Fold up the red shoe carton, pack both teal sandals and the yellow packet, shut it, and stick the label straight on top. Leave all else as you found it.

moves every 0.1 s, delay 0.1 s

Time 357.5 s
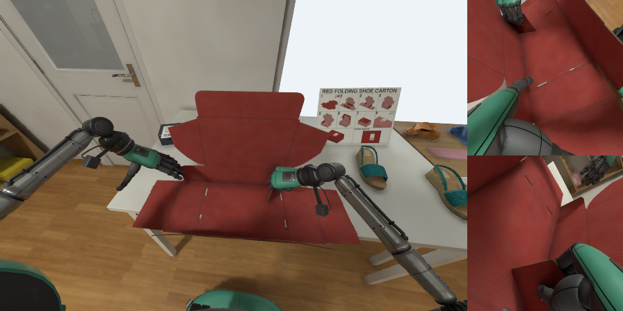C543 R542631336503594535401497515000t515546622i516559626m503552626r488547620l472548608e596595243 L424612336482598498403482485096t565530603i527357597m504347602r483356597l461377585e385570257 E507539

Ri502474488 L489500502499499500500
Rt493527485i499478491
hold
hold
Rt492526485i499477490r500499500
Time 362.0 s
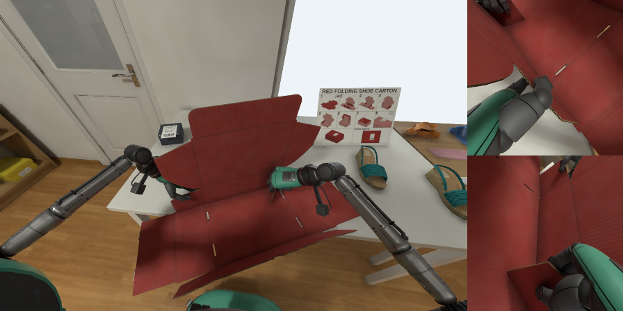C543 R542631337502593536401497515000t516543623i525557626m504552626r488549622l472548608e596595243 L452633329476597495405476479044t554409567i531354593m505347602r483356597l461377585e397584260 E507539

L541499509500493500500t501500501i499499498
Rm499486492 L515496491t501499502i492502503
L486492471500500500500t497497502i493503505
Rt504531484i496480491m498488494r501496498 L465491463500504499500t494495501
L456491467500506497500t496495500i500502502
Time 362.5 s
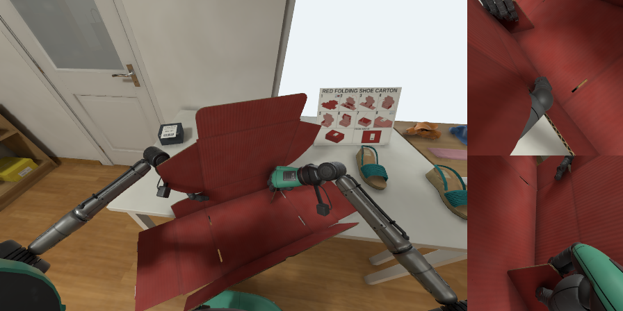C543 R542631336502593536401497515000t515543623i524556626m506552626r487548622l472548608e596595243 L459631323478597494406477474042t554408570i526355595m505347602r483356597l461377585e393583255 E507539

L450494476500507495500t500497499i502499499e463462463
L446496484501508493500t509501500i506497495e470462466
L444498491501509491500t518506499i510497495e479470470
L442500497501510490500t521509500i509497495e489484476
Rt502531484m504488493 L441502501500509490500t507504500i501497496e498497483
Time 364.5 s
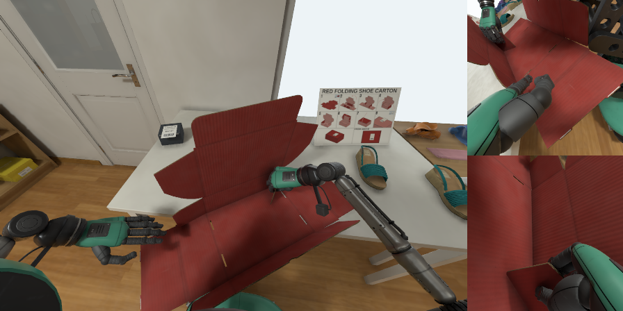C543 R542631337502593536401497515000t516543623i524557626m506553626r487549622l472548608e596595243 L428631283500600500405500470044t555409567i527354594m505347602r483356597l461377585e396575197 E507539

L553512513500493499500
L553512517500494499500
L553512518500494500500i500500499
L550512518500492500500e505523528
L547512517501491499500i500498497e513525523
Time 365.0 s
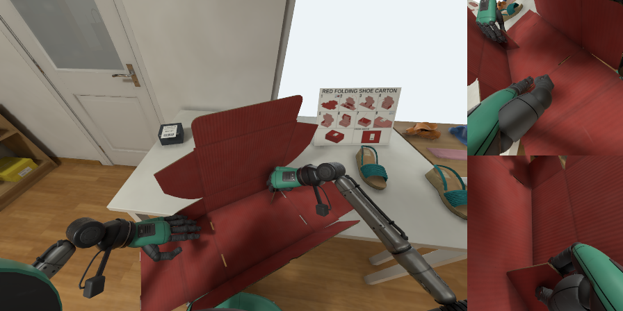C543 R542631337502593536401497515000t516543623i524556626m506553626r487548622l472548608e596595243 L455637289499600500409499459043t555409567i527356597m505347602r483356597l461377585e397585208 E507539

R501505502500500500500 L544512516501491499500i500496495e523529518
L543513516501490499500
R501504501 L535511520500492500500i500498497
R502504501 L523509524500495500500
R504504500500501500500 L508506529501499500500i500502502
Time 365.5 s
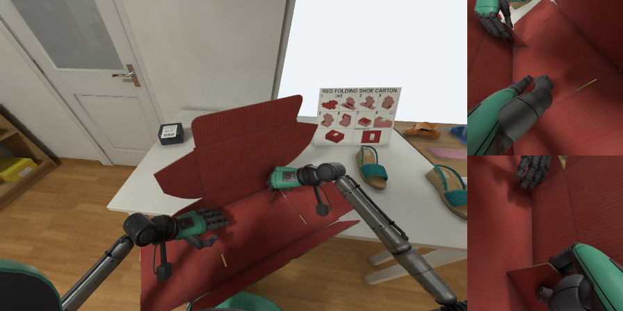C543 R542631336502593536401497515000t516543623i524556626m506553627r487549622l472548608e596595243 L475643298499600499416499445044t555409567i527354594m505347602r483356597l461377585e409599218 E507539

R506503499500503500500t498530484i496481491m499488493r502493497 L496503532501502499500i500502503
R507503498500504500500 L490500534500505499500
R508503498499503500500 L490499534500506500500l497501502
R509503498499503500500i500480491m501486492 L492499534500507500500i500500499l496502503e503503533
R509503498500504500500 L494500535500507500500i500499498l497501502
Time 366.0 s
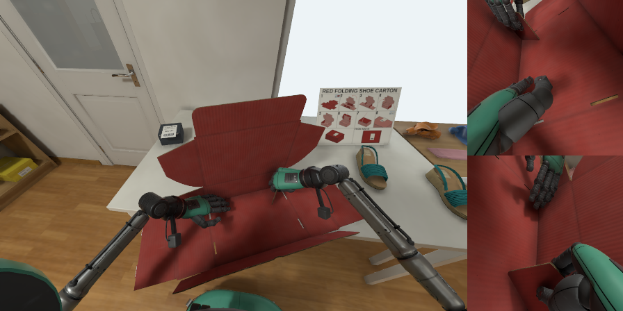C543 R545631335504593536402497519000t514544623i519557626m504553626r487548622l472548608e598595240 L473644314500600500413500451043t555409568i527356597m505347602r483356597l461377585e410601234 E507539

R508502498500504500500 L496500535500506500500i500498497l498500499
R508502498500504499500t500528485m504485491 L498500535500506500500t501500501i500496495l500497496
R508502498500503499500 L500499535500506499500l501496496
R508502498500503500500 L501499535501506499500l502496495
R507504499500503500500m501487493r501495498 L495497523501505500500t499500500i500500499l502496495
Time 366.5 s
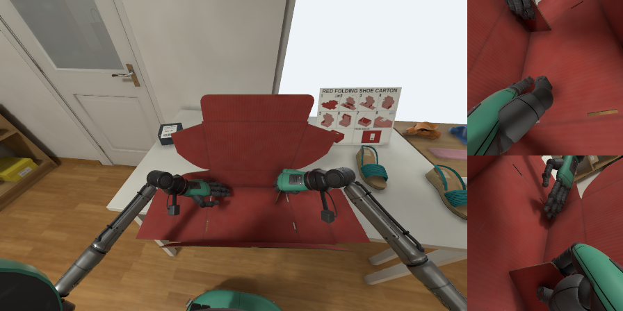C543 R548631333506593536403497525000t514544623i519557626m505552626r487547622l472548608e600595236 L472644331500600499408500461044t556409568i527354594m505347602r483356597l460377585e414601251 E507539

R504506500 L484494503500504500500i500501501l500497495
R502507500 L471489491500504501500i500502503l498498496
R502508500t498528485m498488493r502495497 L464485490499504503500i500502503l498501500
R502509501 L460481498499504505500t501500500i500502502l500503504
L459479504498504506500t502499500i500501500l502503505
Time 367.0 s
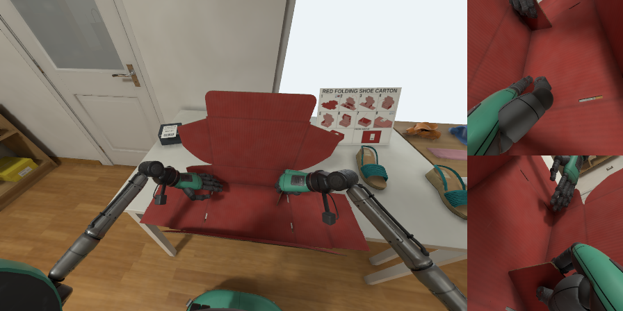C543 R549631333507593537404496527000t514544623i519557626m505553626r487548622l472548608e600595236 L460639333498600500405498469043t555409568i527356597m505347602r483356597l460374581e406596252 E507539

R502509501m501486492r502494497 L458477508497504507500i500500499
L457478509497504507500t499500500e486484511
R503510502 L456477509497504508500e487484511
Rm504485491 L457478508498504508500i500500501
R503510502 L457477508498504508500
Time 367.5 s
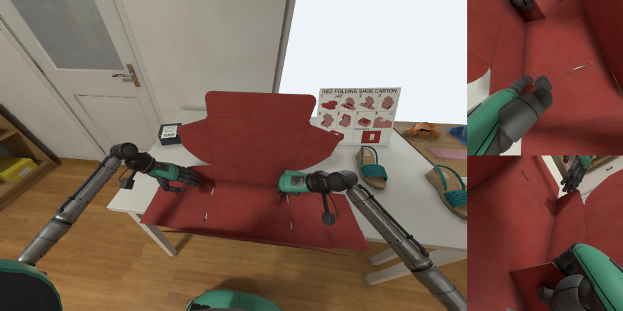C543 R549632333506593537404496527000t513544623i519557626m501552626r488548622l472548608e600595236 L438628336485599497404485476042t555409568i527356596m505347602r483356597l462377585e398588257 E507539

Rt506530484m503488494r500496498 L457477509497504507500t501500500
L467483507497503506500t502500500
R502511501 L484492504
Lt499500500
hold
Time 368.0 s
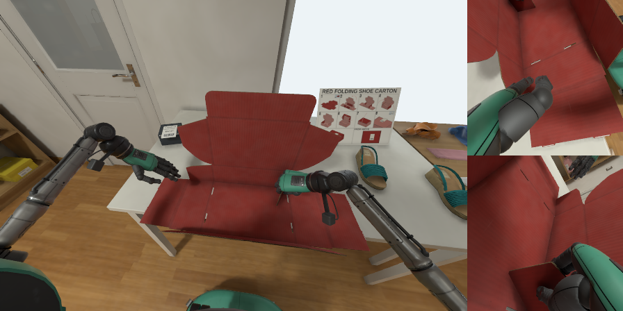C543 R549631334506593537404496527000t515544623i519557626m505553626r487548622l472548608e600595236 L422620338477597495405476482042t557409568i527356597m505347602r483356597l462377585e395582260 E507539

hold
hold
L499501505500500501500t501500500
L492503521499502504500t502500501
L487507539499504508500
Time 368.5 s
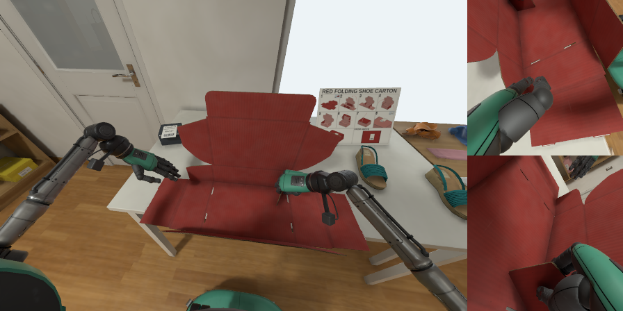C543 R549631334507593537404496527000t515544623i519557626m505553626r487548622l472548608e600595236 L422620340475597495405475482042t555409568i527356597m505347602r483356597l462377585e396581263 E507539

L491512550499504508500t499500500
L502517551499503505500t498500499
L515519545500501503500
L525518536t500500499
L533514519t502500500
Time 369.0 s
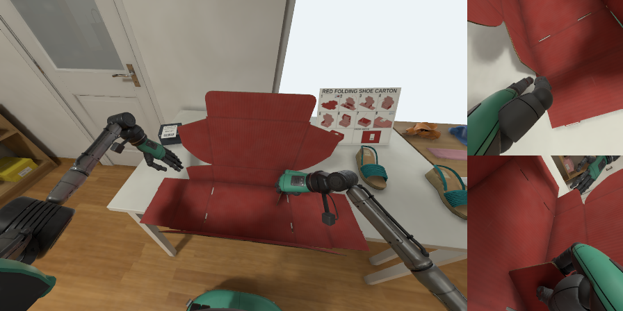C543 R549631334507593537404496527000t515544623i519557626m505553626r487548622l472548608e600595236 L422627362466594494407466487042t555409568i527356597m505347602r483356597l462377585e411577284 E507539

L536509504501501500500t503500501
L525505488501501499500t502500501
L509503478501501498500t498500500
R502511501 L501502472500501498500
L502503471500502498500
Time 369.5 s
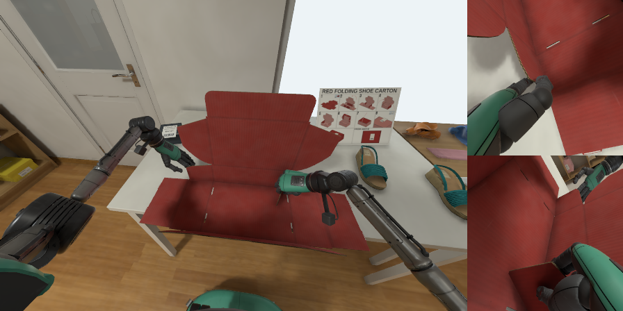C543 R549631334506593537404496527000t515544623i519557626m505553626r487548622l472548608e600595236 L432630359467594496406467487042t556409568i527356597m505347602r483356597l462377585e410582279 E507539

L505503472t500500499i500499499
L507502473500501498500t502500500i501497496
L508502473499501498500t503500501i503496495
L508502475499501498500t502500501i505497495
L505502484t498500500i506497495
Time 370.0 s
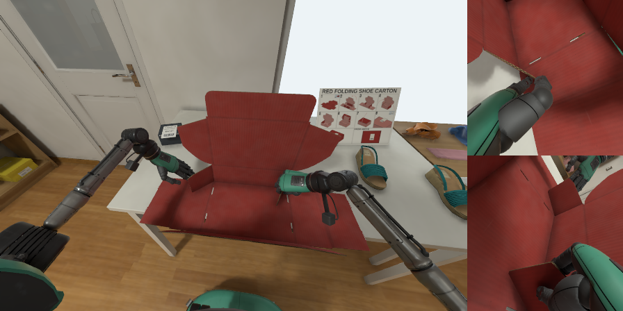C543 R549631334506593537404496527000t515544623i519557626m505553626r487548622l472548608e600595236 L435631344470595497405470489043t557409569i526354594m505347602r483356597l462377585e403586267 E507539

L502501494i506497495
Li503501501
Lt501500500i500504505
Li496506508
L507501497500500499500t503500500i493508509
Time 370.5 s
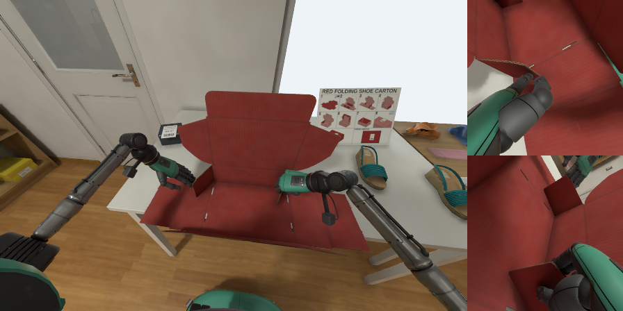C543 R549631334506593537404496527000t515544623i519557626m505553626r487548622l472548608e600595236 L436631341471596497405471489043t555409568i530355595m505347602r483356597l462377585e402586265 E507539

L519503489500500498500t502500500i496503504
L528504483500499497500t499500500i500499499
L532504482500499496500i504494493
L534504486500498497500i507493491
L538503490500497498500i509493491m501498498
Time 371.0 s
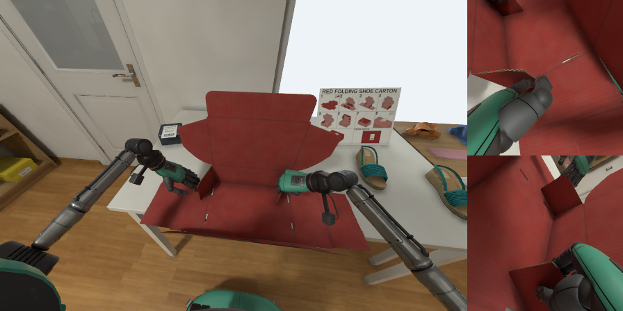C543 R549631334507593537404496527000t515544623i519557626m505553626r487548622l472548608e600595236 L447632334475597497404475487040t556408568i525359600m504348604r483356597l462377585e403590261 E507539

L540501496500495499500t501500500i509491488m501497496
L541500500500495499500t502500500i506493490m502493492
L540500505500494500500i499495493m503492489
L539500510500494500500t499501499i493501502m504490488r500500501
L523498502500495500500i494502503m502496494r500501503
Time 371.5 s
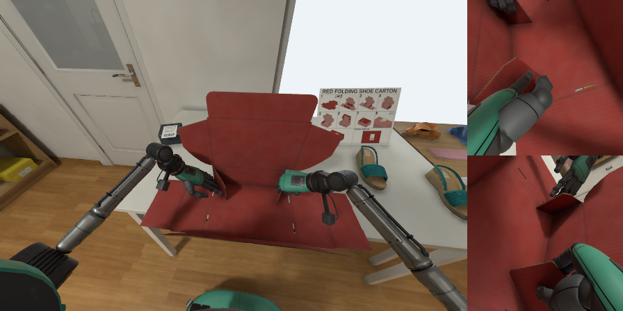C543 R549631334507593537404496527000t515544623i519558626m505552626r487548622l472548608e600595236 L466633333476597495406476478046t557409568i532351589m506344598r483357599l462377585e412594265 E507539

L497495481500499499500i496502503m499502503r500501502l498499498e491503484
L471493466500503499500i499500500m498505507r500500499l495498497
L458493465501505498500t501499501m498505506r499496495
L452493473501507496500t502499501r499495495l500499500
L448494482500508493500i500499499r499496495l503501501
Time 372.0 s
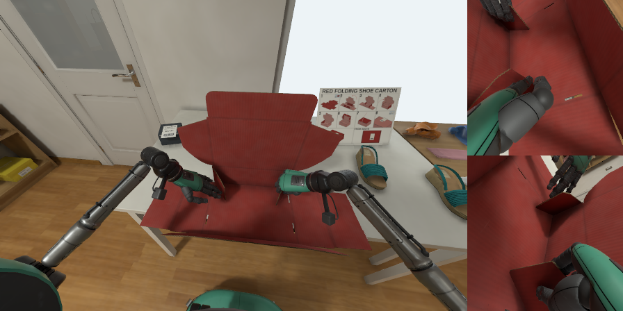C543 R549631334507593537404496527000t515544623i519558626m505552626r487548622l472548608e600595236 L458630322479598496405478479044t556409568i527355595m505346601r482356599l458376584e400591251 E507539

L444496490500509492500t498500500e475482470
L442499496500509491500r500501501l500498497e483486476
L441501500500508490500l499496496
L441503504500508489500t501500500
L454502504500507492500
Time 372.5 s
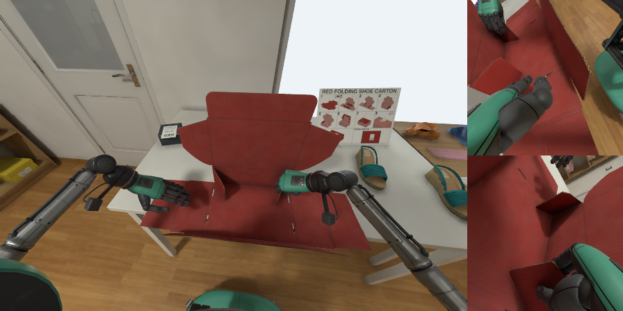C543 R549632334506593537404496527000t515544623i519558626m505552626r487548622l472548608e600595236 L433629318493600500401493492043t555409568i527354594m505347601r482355597l461376585e391585240 E507539

L476501503500504496500t503500500l501501501
L493500502t502500500
Lt498500499
hold
L499501498499499500500
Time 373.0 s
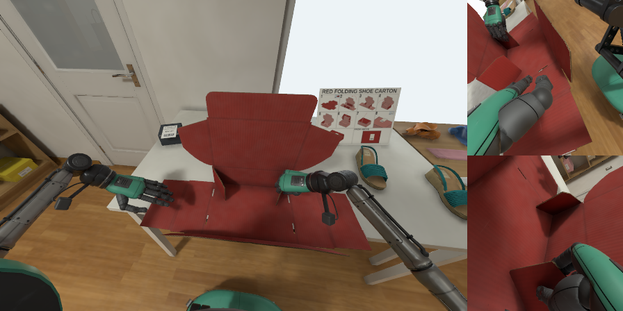C543 R549631334506593537404496527000t515544623i519558626m505552626r487548622l472548608e600595236 L421629319501600500400501498043t557409568i527354594m505347601r482355598l462376584e390584240 E507539

L492504484493496499500t500501500
L485507467487492498500t502500501
L481509458483490498500t503500501
L483509457482491498500
L488509460482491498500t498500500
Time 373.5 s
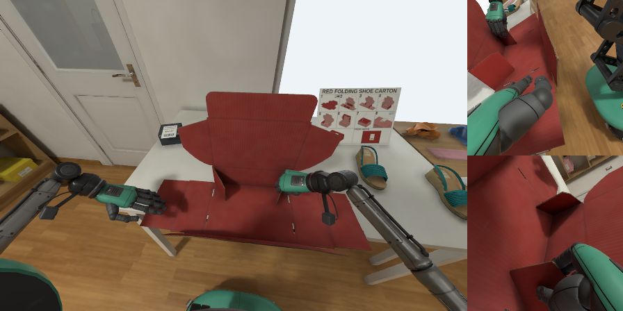C543 R549631334506593537404496527000t515544623i519558626m505552626r487548622l472548608e600595236 L415632305504599483401502487044t557409568i527354594m505347601r482355598l462376584e389582230 E507539

L494509463482492499500
L498509465481492499500
L500508466481493499500t501500500
L500508465481493499500
L503509466482493499500t503500500
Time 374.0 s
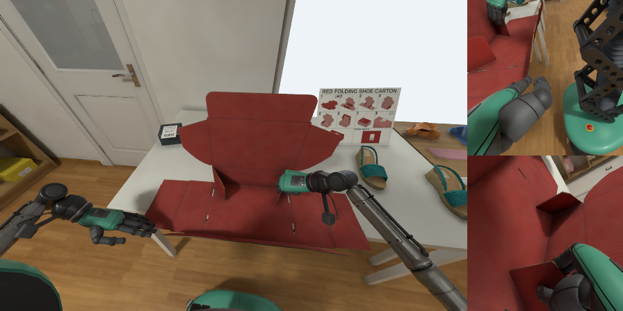C543 R549631334506593537404496527000t515544623i519558626m505552626r487548622l472548608e600595236 L413636285511588455404499474043t555409568i527354594m505347601r482355598l462376584e389581222 E507539

L516509472485494499500
L531509480489496500500t499500500
L540505493494498500500
L538501506497499500500
L525494518497499500500
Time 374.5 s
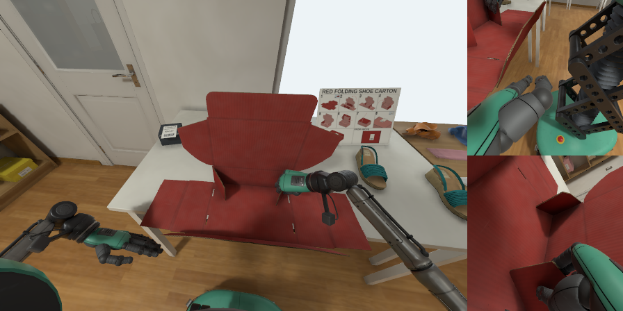C543 R549631334506593537404496527000t515544623i519558626m505552626r487548622l472548608e600595236 L425639273516578439406493467043t555409568i527354594m505347601r482355598l462376584e392584218 E507539

L511491525497499500500t501500500
L503488529496499500500t502500500
L502488529496500500500
L504488529495500500500t499500500m499500501e495497533
L508488529494499500500m498502503e494494534
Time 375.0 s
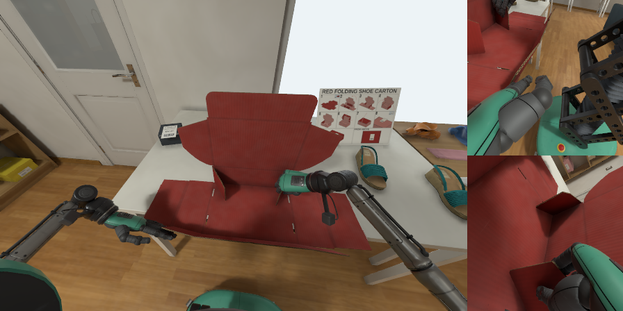C543 R549631334507593537404496527000t515544623i519558626m505552626r487548622l472548608e600595236 L430634286516573434406491467043t557409568i527354594m505347602r482355598l462376584e391585233 E507539

L514487530492498500500e500498537
L522487530489498500500m499500500r500499499e506501539
L531486528486498501500t501500500m501498497r500499498e511502540
L538486524485498502500t502500500i501498497e512502539
L543486515486499503500i501496494m503497496r501500500e514503532
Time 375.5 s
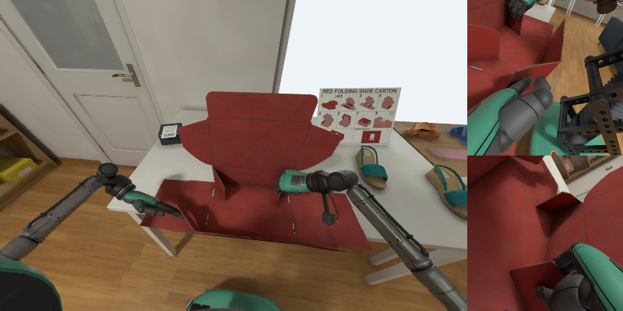C543 R549631334507593537404496527000t515544623i519558626m505552626r487548622l472548608e600595236 L441627299516560421407484468042t556409568i527355595m503348603r482355597l462376584e394585253 E507539

L546488507486499503500t499500499m502497496r500500501e516507524
L547491497487500504500m502498498r500500501
L547495488488501506500
L542500478488502507500i500500501m500500501r500499499
L533504476490502506500t501500501i500501502m499502504r500498498
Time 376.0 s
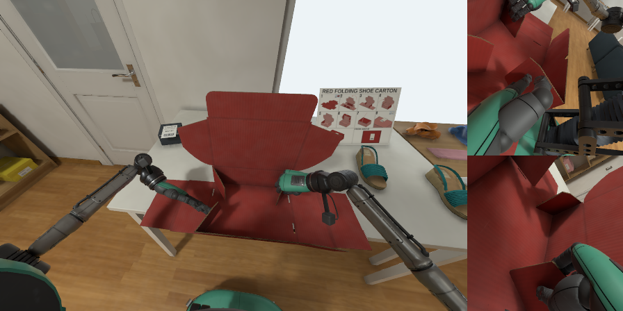C543 R549631334507593537404496527000t515544623i519558626m505552626r487548622l472548608e600595236 L463621298511541409408469475045t555409567i527352591m506345600r482355597l462376584e402589260 E507539

L507500496497500501500t502500501i500502503m498504505
L480494520506498496500i499503504m497503504r500499498
L461499528513496493500t499500500i500501501m498501500
L455508521515496493500i500501501m499496495r500498497
L452516513516495494500i500501501m501498496r499496495
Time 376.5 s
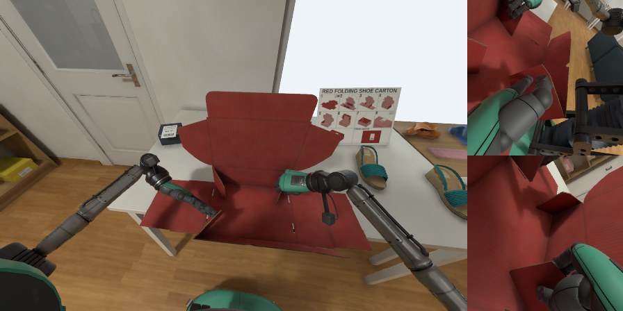C543 R549631334506593537404496527000t515544623i519558626m505552626r487548622l472548608e600595236 L459622300515545412408473471042t556409568i527355595m503348604r483355598l462376584e399587259 E507539

L452519508516495494500m502500499
L454519499516494495500t501500500r500498497
L457517489516493495500t502500501r500501500
L460515479516492496500r500502502
L462514472515492496500t499501499r500502503e485488448
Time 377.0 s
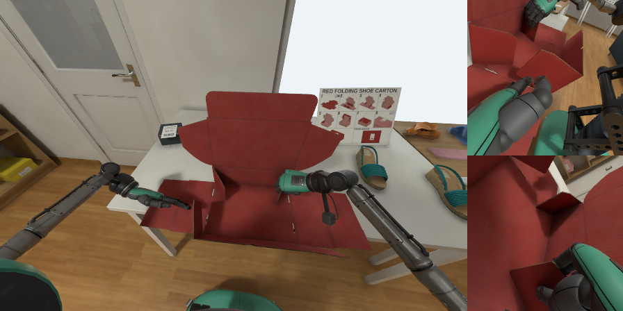C543 R549631334506593537404496527000t515544623i519558626m505552626r487548622l472548608e600595236 L436631300530566431411493455042t557409569i527356596m504347602r482353595l462376584e388580242 E507539

L463514469514491497500t498501499e493492445
L466514469513491497500
L478509479508494498500r500501500
L491504492t501499500r500499499
Lt502499501r500500499
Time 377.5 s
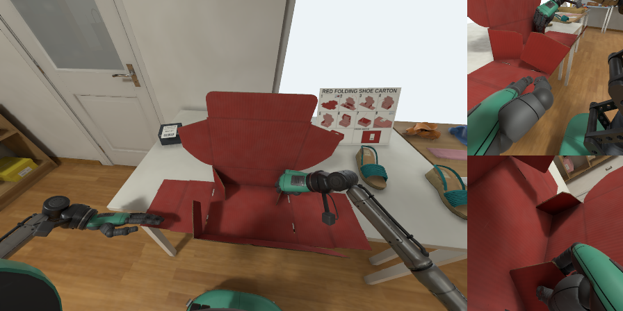C543 R549631334506593537404496527000t515544623i519558626m505553626r487548622l472548608e600595236 L421637289542577452418508443043t555409568i527356596m504347602r482355598l462376584e387578223 E507539

hold
Lt499500500r500501501
L505499490498501499500
L511497471496501498500
L518495456494500498500
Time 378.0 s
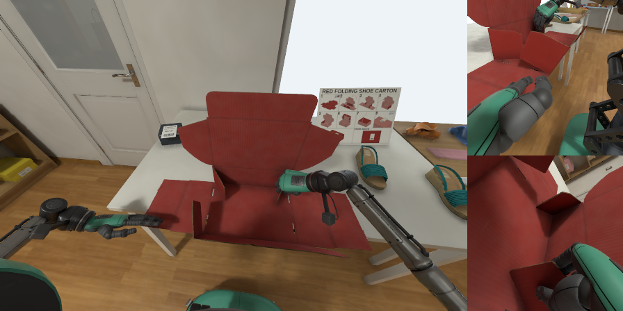C543 R549631334507593537404496527000t515544623i519558626m505552626r487548622l472548608e600595236 L422637286542576449418508444042t555409568i527356596m504347602r482355597l462376584e387577219 E507539

L524494453494500497500t501500500
L532494461494500497500t502500500
L541494473493500497500e506496481
L549495485494501497500t499500500e504500492
L553495493495501497500e504505500
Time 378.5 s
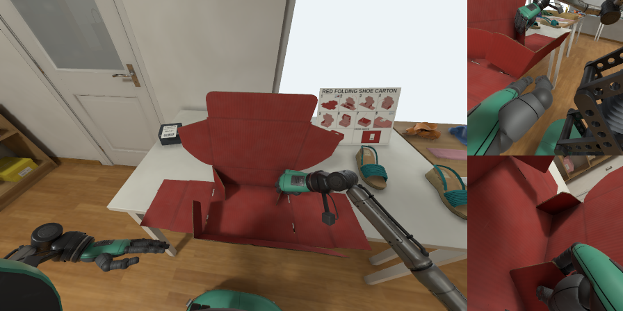C543 R549631334506593537404496527000t515544623i519558626m505552626r487548622l472548608e600595236 L435634267544569443418506443042t557409568i527356596m504347602r482355597l462376584e391575206 E507539

L554495497495500497500e505509503
L554495498495499497500e505511506
L551493501496499497500t501500500
L544489507t502500500
L534486514499500499500
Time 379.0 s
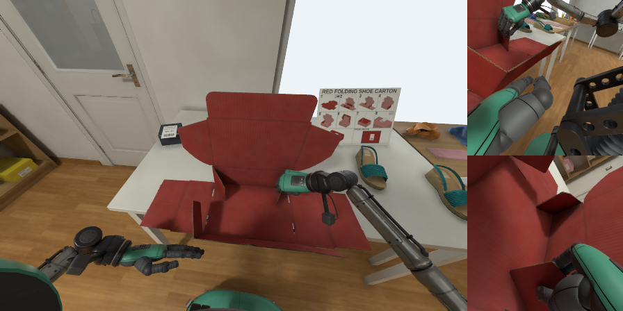C543 R549631334506593537404496527000t515544623i519558626m505552626r487548622l472548608e600595236 L464630264547561437418505443042t556409568i527356596m505347602r482355597l462376584e393581209 E507539

L525483519t499500500
L516483522
L508483522m500502503
L502490515500499500500m500500501
L500499503t501500500m500499500l498500501
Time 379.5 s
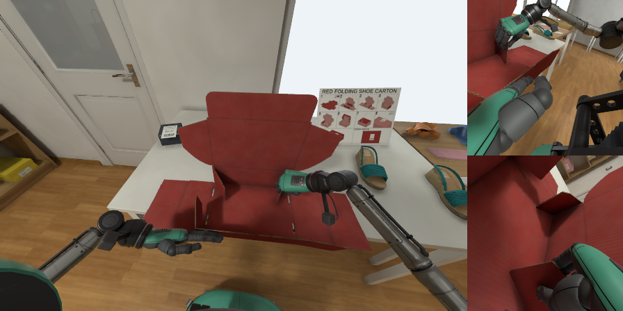C543 R549631334506593537404496527000t515544623i519558626m505552626r487548622l472548608e600595236 L473622273547561436418505444042t555409568i527356596m505348603r482355598l462377585e393585218 E507539

L499507494t502500501l497500500
L499509490l496501501
L492510489t499500500l500500499
L479512489l502500500
L466515491501500500500l503499499
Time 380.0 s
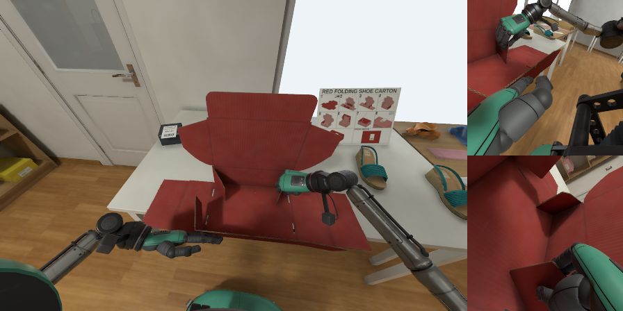C543 R549631334506593537404496527000t515544623i519558626m505552626r487548622l472548608e600595236 L471626269548561437418505443042t556409569i527356596m505346602r482355598l459378585e393582213 E507539

L457517495504499501500
L452519499508498503500t501500500
L449522503511497504500t503500500
L448524506513496505500t502500500
L447524507514496505500t499500500
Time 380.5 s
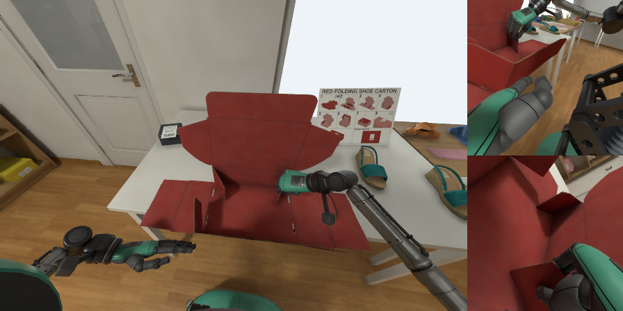C543 R549631334506593537404496527000t515544623i519558626m505552626r487548622l472548608e600595236 L448636268548570447420510440042t557409568i527356596m505346602r482355598l462377585e394578204 E507539

L447524507515497506500
L447524507515497506500
L459519506512497505500
L478510503t501500500
Lt502500500
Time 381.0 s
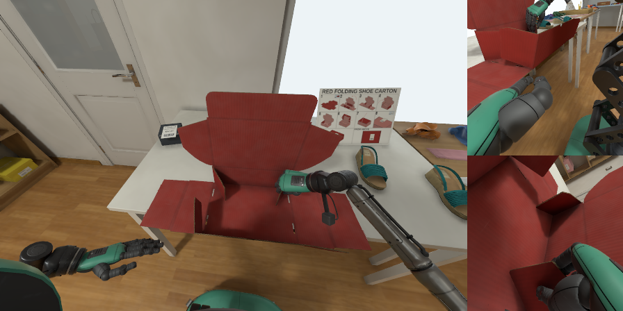C543 R549631334506593537404496527000t515544623i519558626m505552626r487548622l472548608e600595236 L424647271545584468423518438042t555408568i527356596m505346602r482355598l462377585e396579200 E507539

hold
Lt499501500
hold
L501500501500500500500
L497511504503498501500
L491530509509496503500t501499500
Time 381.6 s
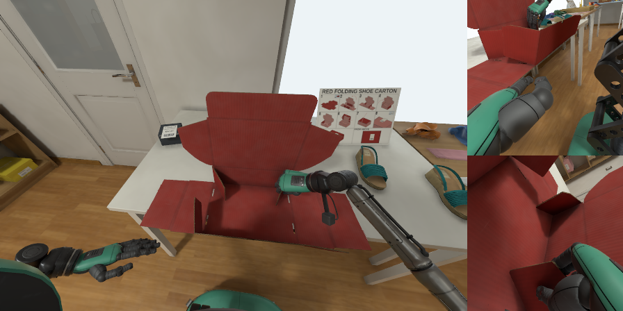C543 R549631334506593537404496527000t515544623i519558626m505552626r487548622l472548608e600595236 L423647271544584469423518438043t555409568i527356596m505346602r482355598l462377585e397579201 E507539

L489543515513494504500t502499500e513519506
L491543520514494505500
L498530527510495504500t499500500
L507513534
L512499537502499502500
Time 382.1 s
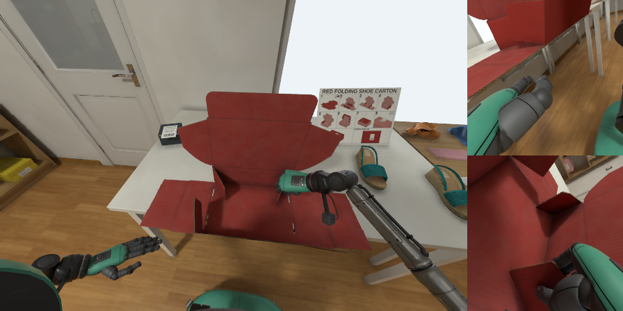C543 R549631334507593537404496527000t515544623i519558626m505552626r487548622l472548608e600595236 L420665282541590489428525435042t556409568i527356596m505346602r482355598l462377585e402589207 E507539

L513492536502500502500
L510484529503502502500t501500500
L503473520505505503500t502500500
L498466515507509504500m500499498
L498464517508512504500t499500499m500497495
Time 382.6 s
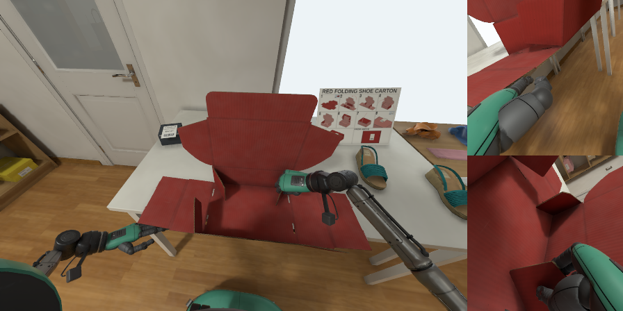C543 R549631334506593537404496527000t515544623i519558626m505552626r487548622l472548608e600595236 L424659295538592492425525439042t556409568i527356596m505347602r482355598l462377585e400590213 E507539

L500465522508515503500m500500499
L502466525508517503500i499499498m500501501e483492526
L504469526507517502500i499498497e484492531
L507471527507518502500t501500500i499497495
R502509501497500500500 L509471528507518501500t502500501i500495494
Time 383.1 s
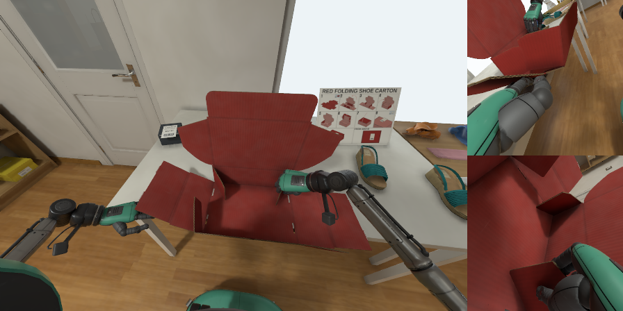C543 R549631334507593537404496527000t515544623i519558626m505552626r487548622l472548608e600595236 L424641307530595496409527467042t555409568i526358598m505346601r482355598l462377585e392585226 E507539

R502505502496500500500 L512471529507518501500i500495494
R502502503495499500500 L515471530506517500500t499500500i501498498
R502498504495499500500 L518471531506516500500i502500501
R501497504 L515477524505512500500i502503505
L508488512503506500500i500503504m499498499
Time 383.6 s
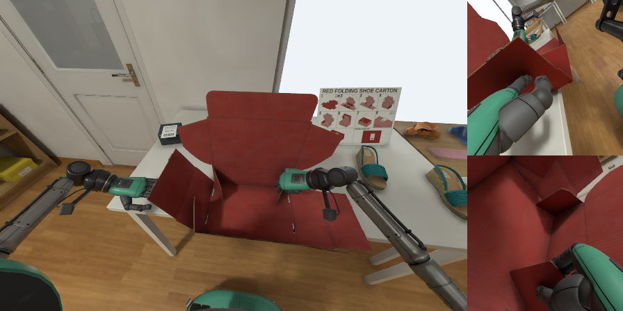C543 R549630334506595531404497526000t516544623i519558626m505553626r487547621l472548608e600594239 L431626321528596499404528500042t555409568i527354594m505348603r482355598l462377585e390583245 E507539

Lt501500500i499501501m498498499
Lt502500501m498497497
Li500500499m499496495
Lt499500500m500496494
Lm501496494
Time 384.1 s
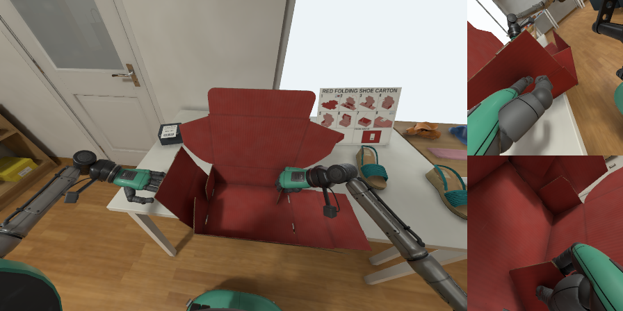C543 R549630334506595531404497526000t516544623i519558626m505552626r487547621l472548608e599594239 L432625323527596499404527503042t557409569i527357597m503346602r482355598l462377585e390583245 E507539

L501499500m502496494
Lm502495494
Lt501500500m502495494
R501501500 L501500500t502500500m501496494
Lm500496494
